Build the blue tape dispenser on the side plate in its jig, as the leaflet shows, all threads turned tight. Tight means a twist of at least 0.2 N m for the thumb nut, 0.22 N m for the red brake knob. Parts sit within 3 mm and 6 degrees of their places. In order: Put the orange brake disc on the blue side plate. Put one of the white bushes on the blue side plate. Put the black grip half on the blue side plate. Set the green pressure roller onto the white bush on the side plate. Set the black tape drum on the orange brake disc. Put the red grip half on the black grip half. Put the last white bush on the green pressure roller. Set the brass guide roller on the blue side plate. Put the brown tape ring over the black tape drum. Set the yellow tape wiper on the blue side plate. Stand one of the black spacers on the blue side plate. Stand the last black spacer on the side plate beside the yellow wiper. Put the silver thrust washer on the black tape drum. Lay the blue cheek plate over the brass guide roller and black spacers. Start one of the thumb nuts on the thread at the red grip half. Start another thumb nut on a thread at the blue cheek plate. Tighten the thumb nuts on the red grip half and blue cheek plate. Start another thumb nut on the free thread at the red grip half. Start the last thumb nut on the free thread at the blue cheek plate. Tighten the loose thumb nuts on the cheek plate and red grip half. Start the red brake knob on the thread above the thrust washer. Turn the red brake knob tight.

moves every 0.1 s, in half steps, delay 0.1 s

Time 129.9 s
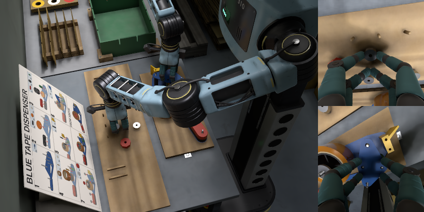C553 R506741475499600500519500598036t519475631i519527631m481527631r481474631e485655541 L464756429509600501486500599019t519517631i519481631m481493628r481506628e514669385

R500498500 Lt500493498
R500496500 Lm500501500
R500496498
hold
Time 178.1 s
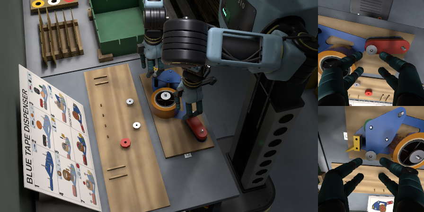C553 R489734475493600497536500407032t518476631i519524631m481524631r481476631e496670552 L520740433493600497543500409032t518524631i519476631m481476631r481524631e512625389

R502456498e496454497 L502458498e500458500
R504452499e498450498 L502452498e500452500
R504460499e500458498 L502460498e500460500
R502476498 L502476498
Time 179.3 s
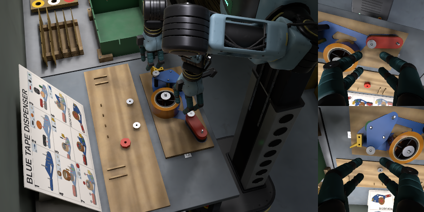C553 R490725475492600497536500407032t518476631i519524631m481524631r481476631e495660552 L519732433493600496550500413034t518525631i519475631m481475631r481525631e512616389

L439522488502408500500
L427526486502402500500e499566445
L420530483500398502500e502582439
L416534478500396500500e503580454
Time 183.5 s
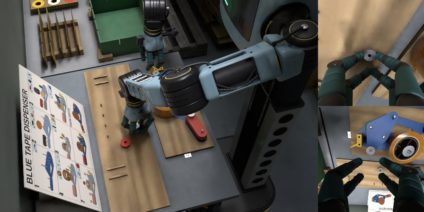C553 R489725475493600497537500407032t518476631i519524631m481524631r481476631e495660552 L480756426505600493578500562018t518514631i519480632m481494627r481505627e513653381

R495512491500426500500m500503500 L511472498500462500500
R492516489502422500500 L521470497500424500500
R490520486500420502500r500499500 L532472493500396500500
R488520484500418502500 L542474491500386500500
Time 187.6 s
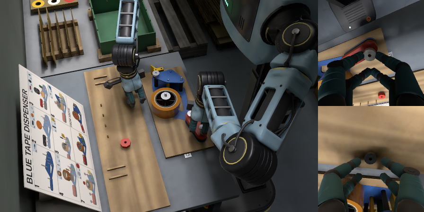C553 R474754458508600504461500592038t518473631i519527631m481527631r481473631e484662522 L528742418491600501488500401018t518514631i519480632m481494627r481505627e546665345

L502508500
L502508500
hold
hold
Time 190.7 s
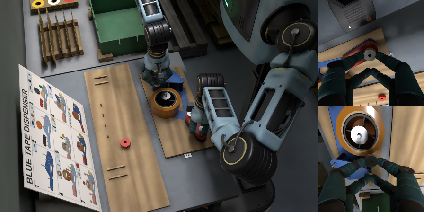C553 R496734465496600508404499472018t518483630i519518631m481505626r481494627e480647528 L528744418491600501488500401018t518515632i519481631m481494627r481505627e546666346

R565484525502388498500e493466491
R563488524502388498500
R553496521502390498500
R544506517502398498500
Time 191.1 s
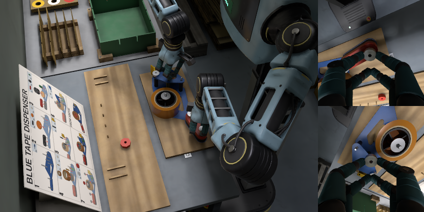C553 R507731469492600505443499418018t518483630i519518631m481505626r481494627e479642527 L528744418491600501488500401018t518515632i519481631m481494627r481505627e546666346

R527520510500428498500
R513528506
R504522503
R502512500500498500500
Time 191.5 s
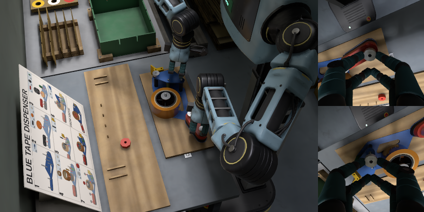C553 R512733471491600501487500401018t518483630i519518631m481505626r481494627e479640524 L528744418491600501488500401018t518515632i519481631m481494627r481505627e546666346

hold
R502500500
hold
hold
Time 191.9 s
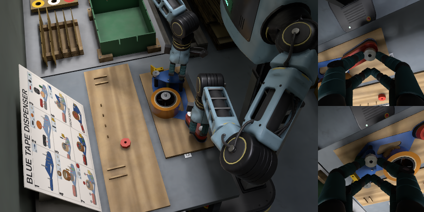C553 R512735471491600501489500401018t518483630i519518631m481505626r481494627e479641523 L528744418491600501488500401018t518515632i519481631m481494627r481505627e546666346

R502502502
R504506503
R504508503
R502508502
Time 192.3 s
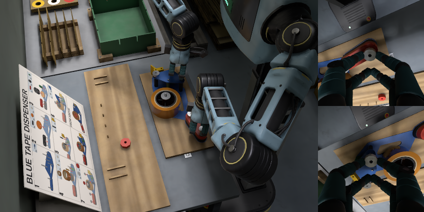C553 R512736471491600501488500401018t518483630i519518631m481505626r481494627e479641523 L528744418491600501488500401018t518515632i519481631m481494627r481505627e546666346

R502508502
R502508502
R504508501
R502508500
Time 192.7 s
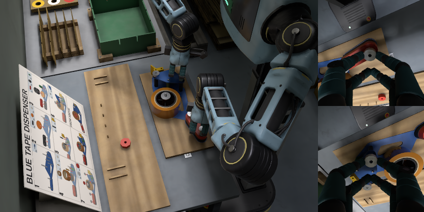C553 R512737471491600501488500401018t518483630i519518631m481505626r481494627e479642523 L528744418491600501488500401018t518515632i519481631m481494627r481505627e546666346

hold
hold
hold
R502502502e503510505 L502502502
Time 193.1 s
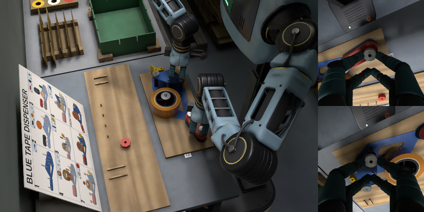C553 R512738471491600501488500401018t518483630i519518631m481505626r481494627e479643523 L528744418491600501488500401018t518515632i519481631m481494627r481505627e546666346

R502506502e505518509 L502506500
R502508502e504518513 L502508500
R502506502500502500500e504520513 L502506500500502500500e508508501
R502504502500512500500i500475489e506518513 L502504502500512500500e512510500
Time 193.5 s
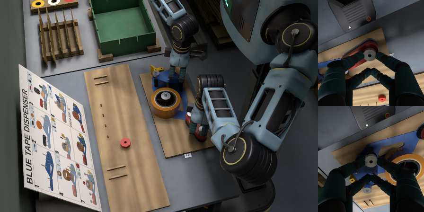C553 R512739472491600501488500401018t518483630i519518631m481505626r481494627e479645524 L528745418491600501488500401018t518515632i519481631m481494627r481505627e546667346

R503502505500528500500 L503504505500528500500
R506500511500568500500 L504502511500568502500
R510500516500606502500 L505502517500606502500
R514500516500632502500 L511502520500632500500e458468507
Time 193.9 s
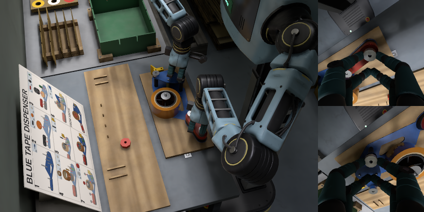C553 R513740473492600503464500407018t518483630i519518631m481505626r481494627e480649527 L529745419492600503464500407018t518515632i519481631m481494627r481505627e547667346

R518500515500640502500 L515502519498642500500e449462512
R520502511500642500500 L518502515500644500500e447456516
R521502507498644500500 L520502511500646500500e446454520
R522500503500644500500 L523502506500646500500e448454522
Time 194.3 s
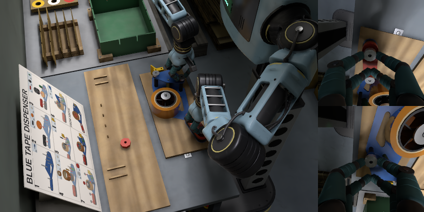C553 R515740475497600508406500465018t518483630i519518631m481505626r481494627e484657533 L531745422497600508407500464018t518515632i519481631m481494627r481505627e539661348

R522500500500644502500 L524504502500646500500e460466520
R521502493500644502500e523532520 L523504498500646500500e478482513
R520502489500644502500e523530518 L521504493500646500500e491494507
R517502484498644500500e525530518 L520502489500644500500e495500503
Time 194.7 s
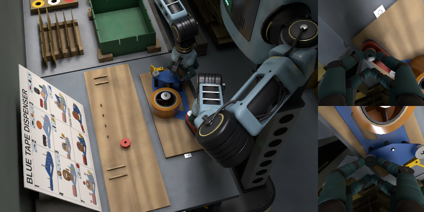C553 R519740475504600508413499549018t518483630i519518631m481505626r481494627e489664538 L535746422504600507412500548018t518515632i519481631m481494627r481505627e532655351

R513502482498644500500 L517504484500644500500e495500503
R509502481498642500500 L513504482500646500500e498500502
R505502479500642502500 L509504479500646500500e500502502
R499502480500644500500 L505504479498646500500e500504502
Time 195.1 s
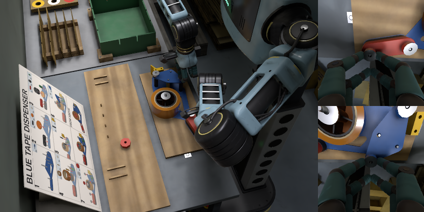C553 R522740472508600502481500598018t518483630i519518631m481505626r481494627e494669542 L538746419507600502480500598018t518515632i519481631m481494627r481505627e531655351

R495502479500644500500 L502504478498646500500e502504498
R491502482498644502500 L495502481498646498500e498500502
R488502484500644502500 L491502482498646498500e498498502
R484502487498644502500 L488502484498646500500e493494503
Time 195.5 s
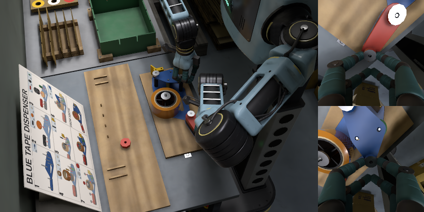C553 R521740468506600495563500578018t518483630i519518631m481505626r481494627e499675544 L537746415506600495562500578018t518515632i519481631m481494627r481505627e532655351

R481500491498644502500 L484504487498646500500e496496501
R480500497498644502500 L483504493498646500500e498498500
R480500501500644502500 L480502497498646500500e496494501
R481502505500644502500 L482502501498646500500e493492503
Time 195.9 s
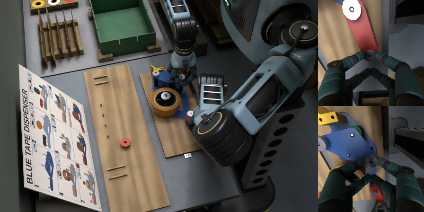C553 R517740466500600492600500502018t518483630i519518631m481505626r481494627e506680546 L534746413500600492600501503018t518515632i519481631m481494627r481505627e531654351

R482500509500644502500 L481502505498646500500e495494503
R484500514498644502500 L482502511498646500500e498498502
R487500516498636502500 L486502514498638500500e489490506
R494500513500594502500 L492502511500598502500e486486510
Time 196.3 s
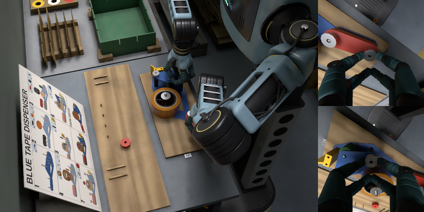C553 R513740468494600495566500425018t518483630i519518631m481505626r481494627e513685547 L530746414494600495567500426018t518515632i519481631m481494627r481505627e531653351

R499500508500548502500 L497502506e489488508
L500502502500518500500e495496503
Rt501515495i499475488 L502502500
R502500500500500500500
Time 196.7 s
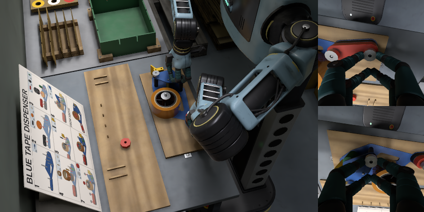C553 R513740469492600497539500408018t518483630i519518631m481505626r481494627e517688547 L529746415492600497540501408018t518515632i519481631m481494627r481505627e529651352

hold
hold
Rt500512496i500480492m500492496r500508496 Lt500487495i499522491m500511495r500490495
R502500500500498500500t500504499i500493498m500497499r500503499 L502502498500498502500t500496499i500508498m500504499r500496499
R502500500500494500500t500499500i500501500m500501500r500499500 L502502498500494502500t500501500i500499500m500499500r500501500
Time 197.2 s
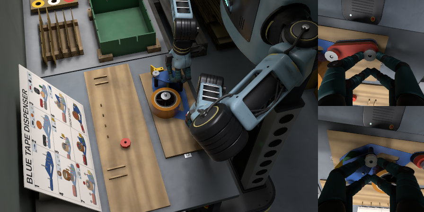C553 R513740469492600497539500408019t519483631i519518631m481506626r481494627e517688547 L529746415492600497540501408018t518515632i519481631m481494628r481506627e529651352

R504500499500482500500t500497500i500503500m500503500r500497500 L504502499498482500500t500503500i500497500m500497500r500503500
R507500493500444500500t500495500i500505500m500505500r500495500 L509502495500444500500t500505500i500495500m500495500r500505500
R510500489500404500500t500493500i500506500m500511502r500489502 L513500492500404500500t500510499i500491499m500488501r500512501
R514500486500376500500t500496500i500503500m500512503r500488503 L518500489500376500500t500507499i500494499m500487502r500513502
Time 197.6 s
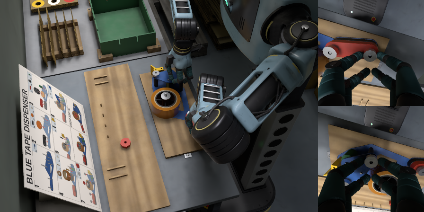C553 R513740469493600495557500418027t519479631i519522631m481509627r481490627e516687547 L530746415493600495557500418027t518519632i519476632m481490628r481510628e530652352

R518500489500364500500m500511503r500489503 L520500489500366500500t500503499i500500499m500489502r500511502
R521498493500362500500m500508503r500493502 L521500493500362500500i500504500m500493502r500507502
R523498498500362500500r500496501 L522500500500362502500
R522498502500362500500r500497501e459468491 L524500504500362502500
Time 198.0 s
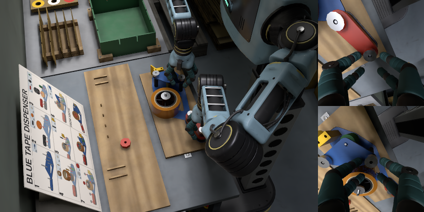C553 R516740467498600492599501484032t519476631i519524631m481522630r481478630e509683547 L533746413499600492599500485034t518524631i519474631m481478631r481522630e537660348

R521500505502362500500e457468489 L521500509500362500500
R521500509502360498500m500501500 L518500511500362500500m500499500r500501500
R518500513500360498500 L516500515500362500500
R514498516500362498500 L514498516500362502500
